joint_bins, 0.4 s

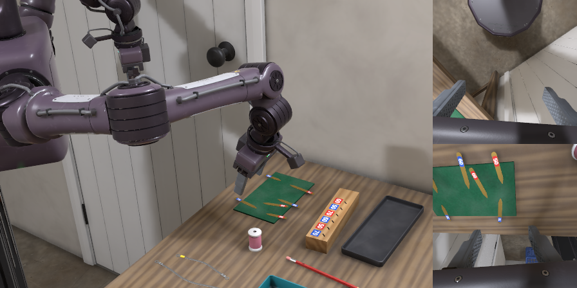R joints 108 47 -113 85 -73 36 -2, 515 -218 92, -14 39 -91, -76 -63 -15, 66. L joints 156 19 -112 126 -51 51 -157, 308 19 238, 0 0 -100, 0 100 0, 110. Torso joints 594. Camera 230 -1342 808, 17 86 -47, 97 -23 -7

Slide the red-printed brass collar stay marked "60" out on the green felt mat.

120 39 67 36 124 178 59 38 128 127 129 128 128 128 129 255 128
